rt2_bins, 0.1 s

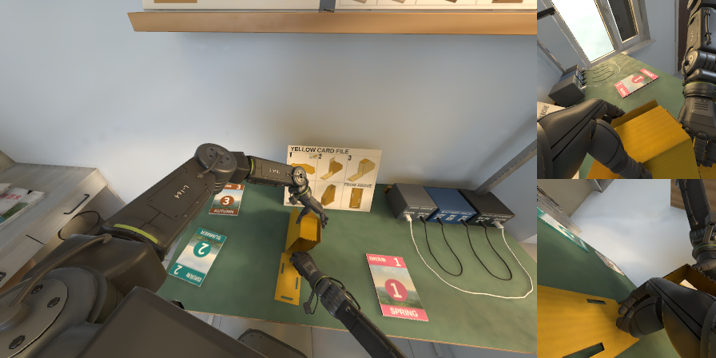R 412 38 18, 31 40 -86, 53 68 50, 3, tips 13 33 104, 18 48 105, 3 49 105, -10 49 102, -23 51 92. L 525 18 142, -31 0 -95, -23 97 7, 81, tips 13 8 104, 17 -89 104, 3 -89 105, -11 -90 102, -24 -88 86. Base. Head 22 44. Camera 127 29 734, 66 27 -70, 37 -93 0

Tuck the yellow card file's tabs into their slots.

0 128 128 128 128 128 128 172 128 128 128 128 128 128 128 128 128 128 128 128 128 128 128 126 138 129 122 128 125 0 128 128 128 128 128 128 128 128 128 128 128 128 128 128 128 128 128 128 128 128
